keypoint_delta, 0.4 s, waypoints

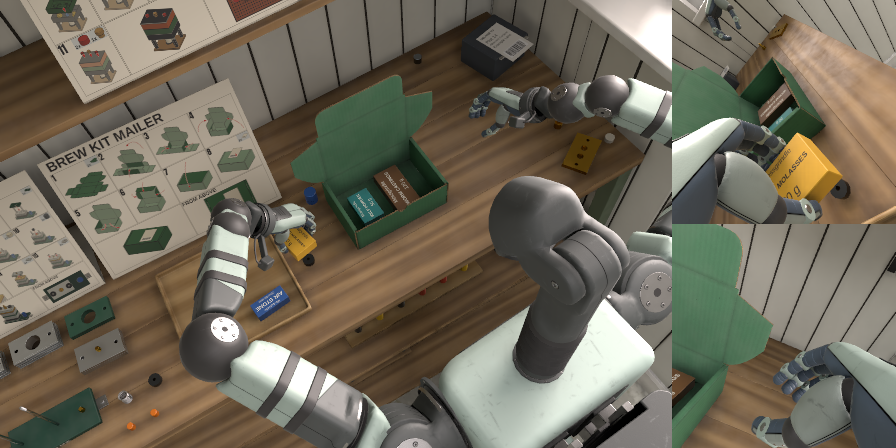R 169 1001 812, -52 85 -5, -34 -15 93, 35, tips 12 16 104, 18 63 106, 4 63 105, -10 63 102. L -211 1055 597, -1 100 0, -78 -1 -63, 45, tips 13 -9 104, 18 -67 105, 3 -67 105, -11 -66 102. Base. Camera 2030, -11 85 51, 99 13 0

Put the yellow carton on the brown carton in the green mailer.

R500500500499499505502500496t500500500i500500500m500499500r500499500 L579500563509500516488499491t502467492i500517497m500511497r500505499 B500500500
